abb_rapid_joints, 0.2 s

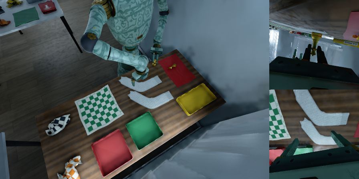R joints 105 46 -124 102 -108 74 -148, 457 -262 219, 0 0 -100, 0 100 0, 110. L joints 0 34 -55 104 121 9 -106, 337 34 86, 64 -71 -30, 74 67 -1, 20. Torso joints 406. Base. Camera 775 -569 1005, -33 26 -91, 63 77 0
T_ROB_R: MoveAbsJ [105.3,46.4,-124.1,101.7,-108.0,74.4,-148.5], vmax, fine, tool0;
T_ROB_R: g_MoveTo 110.0;
T_ROB_L: MoveAbsJ [0.4,33.9,-54.5,104.4,120.5,8.8,-106.1], vmax, fine, tool0;
T_ROB_L: g_MoveTo 19.8;
Set_torso [406.0];
Set_base [0.0,0.0,0.0];

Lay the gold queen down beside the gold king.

T_ROB_R: MoveAbsJ [105.2,46.4,-124.1,101.5,-108.0,74.3,-148.7], vmax, fine, tool0;
T_ROB_L: MoveAbsJ [0.6,33.8,-54.7,104.4,120.6,9.0,-106.2], vmax, fine, tool0;
T_ROB_L: g_MoveTo 12.1;
Set_base [5.6,-29.4,2.7];
